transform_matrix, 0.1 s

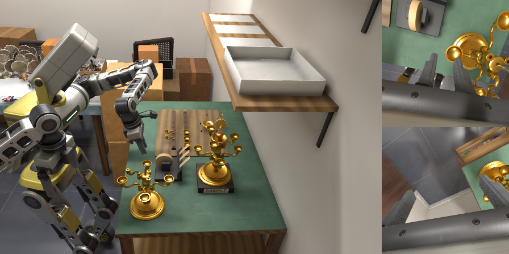R 280 -319 348, 0 0 -100, 0 100 0, 110. L 400 10 220, 26 7 -96, 28 -96 1, 28. Base. Camera 735 -818 966, -14 80 -58, 98 21 5
right matrix: -1.000 0.000 0.000 0.280 0.000 1.000 0.001 -0.319 0.000 0.001 -1.000 0.348; gripper: 0.110
left matrix: 0.924 0.283 0.258 0.400 0.274 -0.959 0.071 0.010 0.268 0.005 -0.963 0.220; gripper: 0.028
base: 0.000 0.000 0.000

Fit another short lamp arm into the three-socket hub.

right matrix: -1.000 0.000 0.000 0.280 0.000 1.000 0.000 -0.319 0.000 0.000 -1.000 0.348
left matrix: 0.925 0.280 0.258 0.400 0.269 -0.960 0.077 0.065 0.269 -0.002 -0.963 0.208
